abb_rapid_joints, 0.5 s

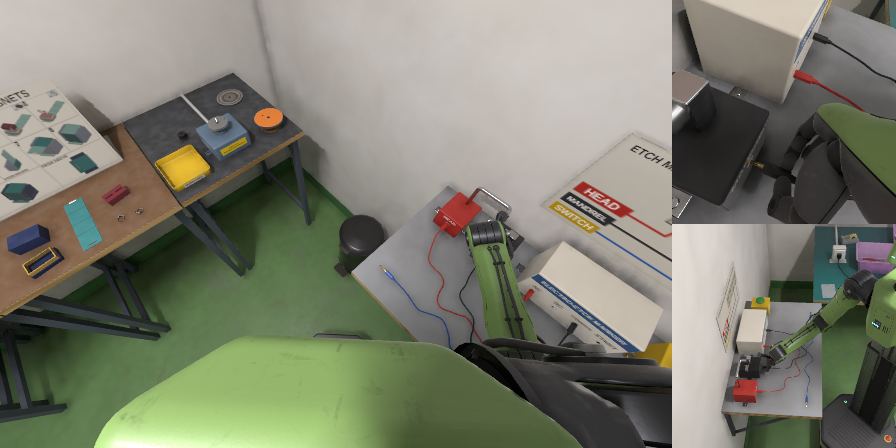R joints 1 25 89 -96 141, 402 -414 33, 38 -2 -92, -68 -68 -27, 1, tips 19 34 106, 20 56 108, 7 45 63, -10 43 56. Torso joints 876. Base. Camera 116 3 763, 48 2 -87, 4 -100 0
MoveAbsJ [1.2,25.2,89.0,-96.2,140.8], vmax, fine, tool0;
g_MoveTo 1.1;
Set_thumb [18.6,34.2,106.1];
Set_index [19.6,56.1,107.8];
Set_middle [6.6,44.6,63.1];
Set_ring [-10.0,42.7,55.9];
Set_torso [875.8];
Set_base [0.0,0.0,0.0];

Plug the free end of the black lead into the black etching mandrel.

MoveAbsJ [1.8,25.4,88.2,-95.9,140.5], vmax, fine, tool0;
g_MoveTo 0.0;
Set_thumb [20.4,43.3,102.4];
Set_index [20.6,46.2,101.8];
Set_middle [6.6,44.7,63.1];
Set_ring [-10.0,42.3,56.2];
